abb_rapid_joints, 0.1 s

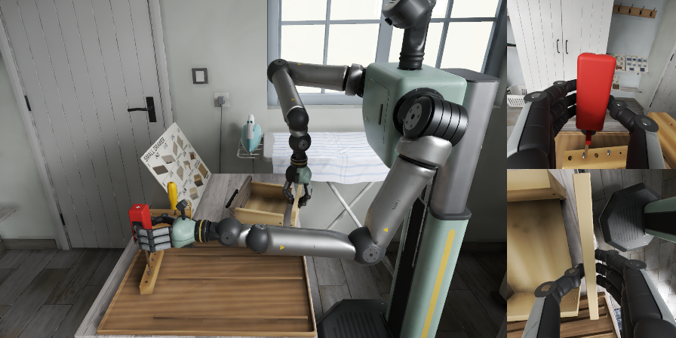R joints 97 21 -116 128 -67 -9 26, 350 -81 79, 0 0 -100, -98 21 0, 8, tips 0 -15 145, 23 11 146, 0 11 146, -23 11 146. L joints 18 8 -3 83 -4 -10 100, 800 256 193, 100 -7 0, -7 -100 1, 35, tips 0 28 144, 23 -25 146, 0 -25 146, -23 -26 147. Torso joints 757. Base. Camera 483 1022 725, 2 -91 -42, -100 -2 -2
T_ROB_R: MoveAbsJ [97.4,21.1,-115.7,128.0,-67.4,-8.6,25.9], vmax, fine, tool0;
T_ROB_R: g_MoveTo 8.4;
T_ROB_R: Set_thumb [0.0,-15.2,144.7];
T_ROB_R: Set_index [23.0,11.2,145.9];
T_ROB_R: Set_middle [0.0,10.9,146.2];
T_ROB_R: Set_ring [-23.0,10.8,145.9];
T_ROB_L: MoveAbsJ [18.2,8.5,-3.1,83.4,-3.6,-10.4,100.5], vmax, fine, tool0;
T_ROB_L: g_MoveTo 35.3;
T_ROB_L: Set_thumb [0.0,27.6,144.5];
T_ROB_L: Set_index [23.0,-25.2,146.0];
T_ROB_L: Set_middle [0.0,-25.5,146.3];
T_ROB_L: Set_ring [-23.0,-25.7,146.6];
Set_torso [757.2];
Set_base [0.0,0.0,0.0];

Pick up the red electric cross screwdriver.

T_ROB_R: MoveAbsJ [97.4,21.1,-115.6,128.1,-67.4,-8.7,26.1], vmax, fine, tool0;
T_ROB_R: g_MoveTo 0.0;
T_ROB_R: Set_thumb [0.0,15.2,128.4];
T_ROB_R: Set_index [23.0,-6.9,136.9];
T_ROB_R: Set_middle [0.0,-10.7,135.4];
T_ROB_R: Set_ring [-23.0,-8.6,136.3];
T_ROB_L: MoveAbsJ [18.2,8.7,-3.0,84.4,-3.9,-11.4,100.6], vmax, fine, tool0;
T_ROB_L: g_MoveTo 20.8;
T_ROB_L: Set_thumb [0.0,-6.9,129.3];
T_ROB_L: Set_index [23.0,-4.6,138.5];
T_ROB_L: Set_middle [0.0,-3.9,138.6];
T_ROB_L: Set_ring [-23.0,-4.2,139.6];
